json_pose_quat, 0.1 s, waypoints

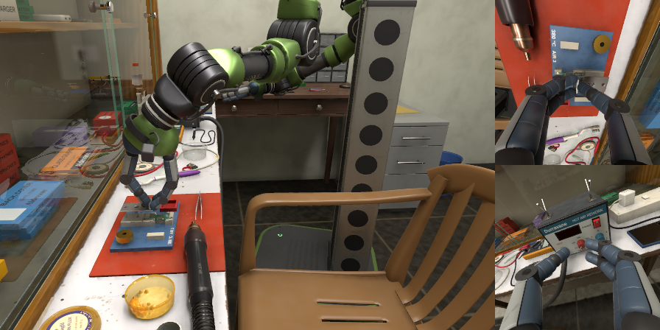R 379 -98 102, 92 30 -26, 24 -94 -25, 22, tips 0 -20 146, 12 19 146, -12 19 146. L 308 638 59, 9 3 -100, 95 31 10, 0, tips 0 8 146, 12 -8 147, -12 -8 147. Base. Camera 23 1133 348, 20 -90 -38, -98 -22 2
{"right": {"position": [0.379, -0.098, 0.102], "rotation": [0.173, -0.794, -0.024, -0.583], "gripper": 0.022, "thumb": [0.000, -0.020, 0.146], "index": [0.012, 0.019, 0.146], "middle": [-0.012, 0.019, 0.146]}, "left": {"position": [0.308, 0.638, 0.059], "rotation": [0.029, 0.586, 0.809, 0.041], "gripper": 0.000, "thumb": [0.000, 0.008, 0.146], "index": [0.012, -0.008, 0.147], "middle": [-0.012, -0.008, 0.147]}, "base": [0.000, 0.000, 0.000]}

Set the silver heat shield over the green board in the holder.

{"right": {"position": [0.379, -0.098, 0.103], "rotation": [0.174, -0.794, -0.024, -0.582], "thumb": [0.000, -0.020, 0.145]}, "left": {"position": [0.310, 0.638, 0.057], "rotation": [0.028, 0.583, 0.811, 0.042], "thumb": [0.000, 0.004, 0.144], "index": [0.012, -0.003, 0.145], "middle": [-0.012, -0.003, 0.145]}, "base": [0.001, 0.000, -0.001]}
